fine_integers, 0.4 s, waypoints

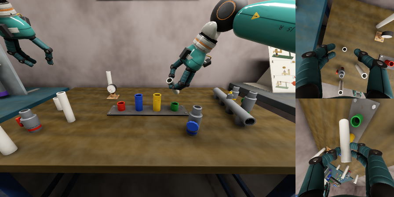R 594 -99 150, 36 41 -84, -84 -24 -48, 18, tips 0 -16 144, 12 19 146, -12 19 146. L 631 439 229, 41 9 -91, 21 -98 -1, 47, tips 0 33 146, 12 -31 147, -12 -31 147. Base. Head 0 25. Camera 199 0 263, 91 0 -42, 0 -100 0
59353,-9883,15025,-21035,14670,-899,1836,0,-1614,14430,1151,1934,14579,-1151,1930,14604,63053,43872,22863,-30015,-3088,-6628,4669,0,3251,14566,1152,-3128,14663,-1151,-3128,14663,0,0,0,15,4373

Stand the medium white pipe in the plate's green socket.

60963,-12183,15109,-17066,16805,3689,393,0,855,13068,1151,-80,13748,-1152,-186,13761,63038,43844,22862,-30012,-3088,-6624,4659,0,3248,14577,1151,-3083,14699,-1152,-3083,14699,3,-2,0,16,4369
